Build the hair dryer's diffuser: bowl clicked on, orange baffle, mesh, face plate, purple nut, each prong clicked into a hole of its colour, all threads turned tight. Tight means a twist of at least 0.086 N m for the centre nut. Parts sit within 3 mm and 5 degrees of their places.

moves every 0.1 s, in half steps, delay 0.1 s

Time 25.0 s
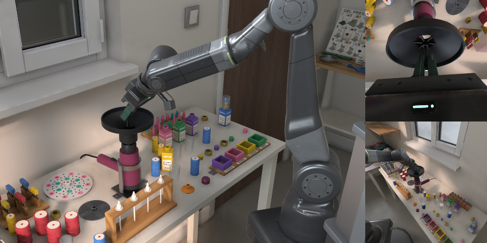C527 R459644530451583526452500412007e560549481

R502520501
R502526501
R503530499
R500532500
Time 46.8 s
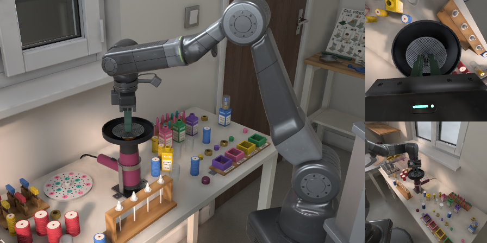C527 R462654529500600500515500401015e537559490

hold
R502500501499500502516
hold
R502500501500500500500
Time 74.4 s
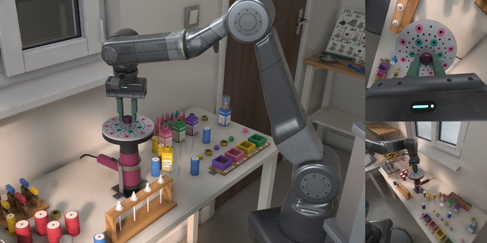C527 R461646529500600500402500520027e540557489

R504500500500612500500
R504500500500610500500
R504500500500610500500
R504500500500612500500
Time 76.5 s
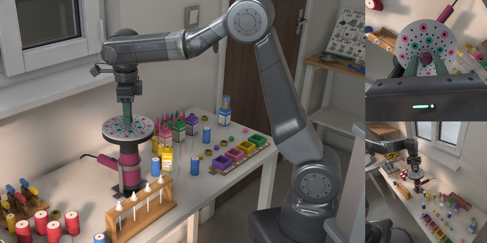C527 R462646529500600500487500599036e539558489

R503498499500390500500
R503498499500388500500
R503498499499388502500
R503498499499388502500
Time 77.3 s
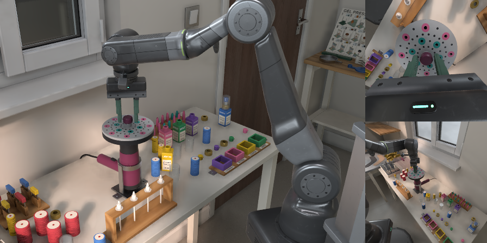C527 R462646529500600500402500478036e540557489

R503498499500390500500
R503498499500390500500
R503500499500390500500
R503500499500388500500
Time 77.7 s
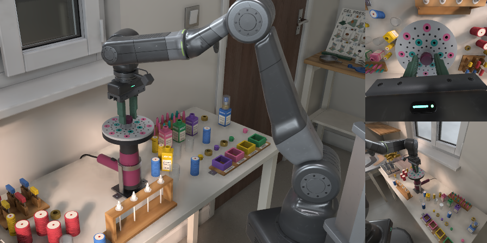C527 R462646529500600500451500413036e540557489

R502498501500388500500
R502498501500390500500
R503498499500390500500
R503498499500388500500
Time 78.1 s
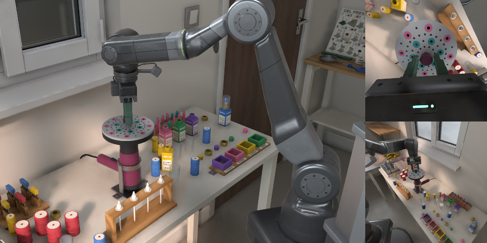C527 R462646529500600500531500405036e540557489

R503498499500388500500
R503500499500390500500
R503500499499390502500
R502498501499390502500
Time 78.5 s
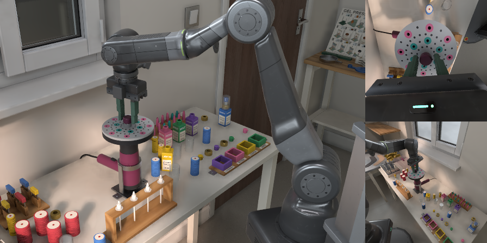C527 R462646529500600500591500459036e539557489

R502498501500388500500
R501498498502388501500
R501498498500390500500
R503498499500390500500
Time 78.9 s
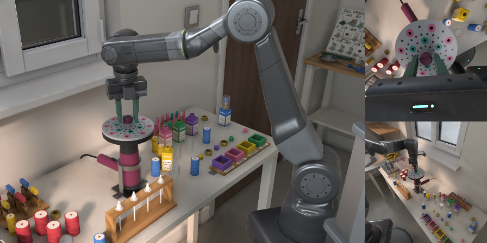C527 R461646529500600500591500541036e539557489

R502500501500392500500
R503498499499426502500
R503498499499470502500
hold
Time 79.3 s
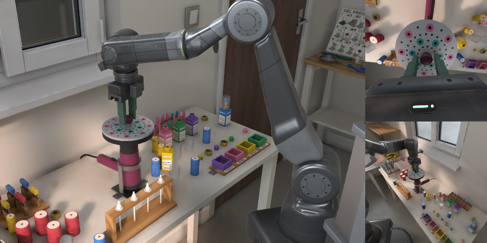C527 R461646529500600500549500587036e539557489

hold
R502498501500500500488
hold
hold
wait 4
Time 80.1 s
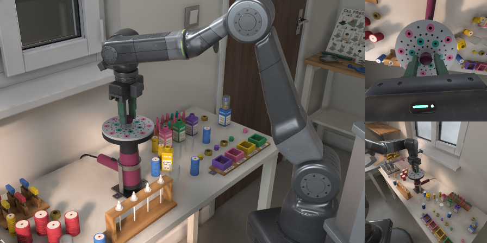C527 R461646529500600500548500588036e540557489

hold
R504500500500504500500
R504500500500538500497
R503500499500582500497
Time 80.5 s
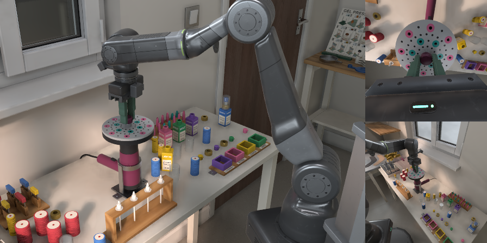C527 R461646529500600500549500587027e540557489

R503500499500606500497
R503500499500612500500
R503500499500612500500
R503500499500610500500
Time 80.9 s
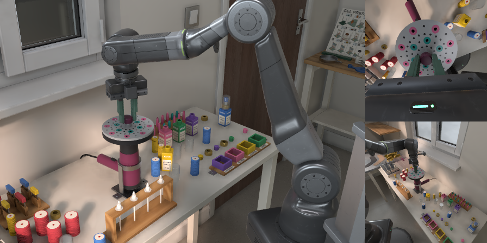C527 R461646529500600500594500534027e540557489

R503500499500610500500
R503500499500612500500
R503500499500612500500
R503500499500610500500
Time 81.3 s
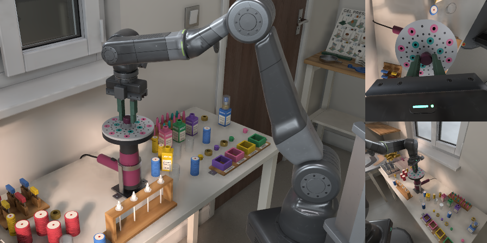C527 R461646529500600500588500453027e540557489

R503500499500610500500
R503500499500612500500
R503500499500612500500
R503500499500610500500
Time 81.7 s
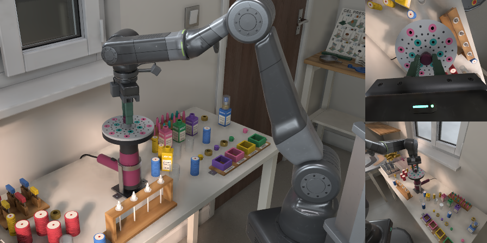C527 R461646529500600500524500403027e540557489

R503500499500610500500
R503500499500612500500
R503500499500612500500
R504500500500612500500
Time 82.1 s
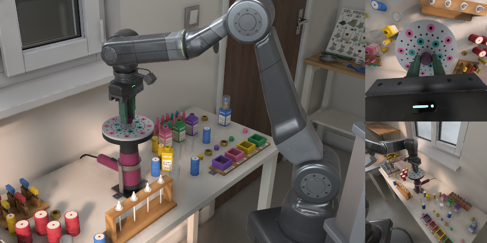C527 R461646529500600500445500417027e539557489

R504500500500610500500
R504500500500610500500
R503500499500612500500
R503500499500612500500
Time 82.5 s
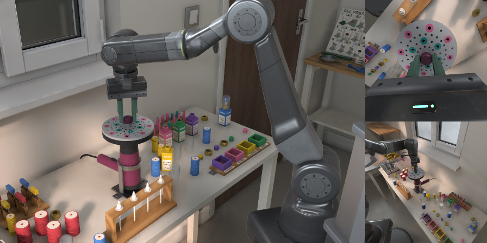C527 R461646529500600500401500485027e539557489

R504500500500612500500
R504500500500610500500
R504500500500610500500
R504500500500612500500
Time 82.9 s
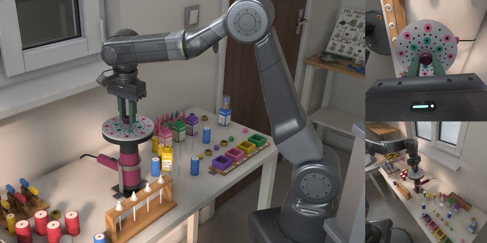C527 R461646529500600500423500563027e539557489

R504500500500612500500
R504500500500608500500
R504500500500574500500
R504500500500530500500
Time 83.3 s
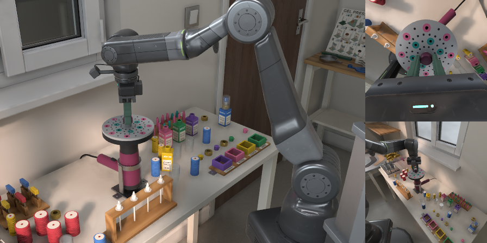C527 R461646529500600500495500600027e539557489

hold
hold
R503498499500500500500
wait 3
R503498499500500500509
hold
hold
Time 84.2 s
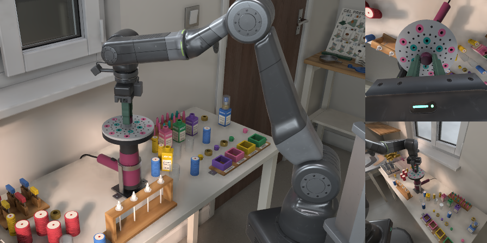C527 R461646529500600500509500600027e539557489

hold
hold
hold
R502498501500488500500
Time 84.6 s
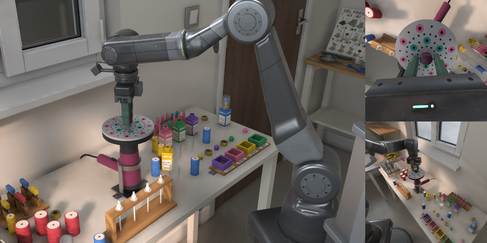C527 R461646529500600500509500600036e539557489

R502500501500446500500
R504500500500408500500
R504500500500392500500
R503498499500390500500
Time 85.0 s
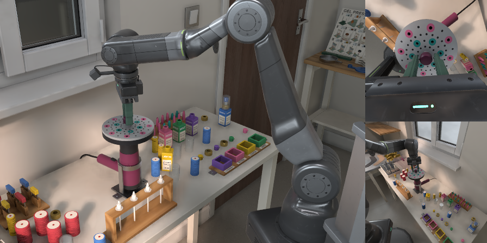C527 R462647529500600500462500593036e539558489

R503498499500390500500
R503498499500388500500
R502498501500388500500
R502498501500390500500
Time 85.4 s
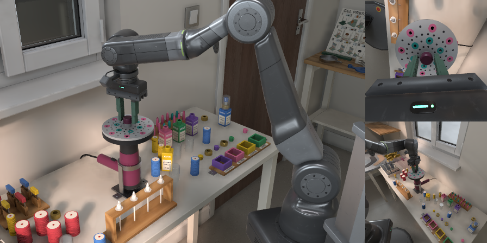C527 R462646529500600500406500534036e539557489

R503500499500390500500
R503500499500388500500
R503498499500388500500
R502498501500390500500
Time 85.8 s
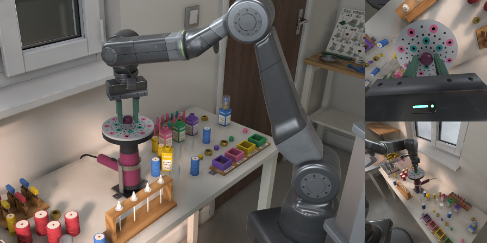C527 R462647529500600500412500453036e539557489

R502498501500390500500
R503498499500388500500
R503498499500388500500
R503498499500390500500
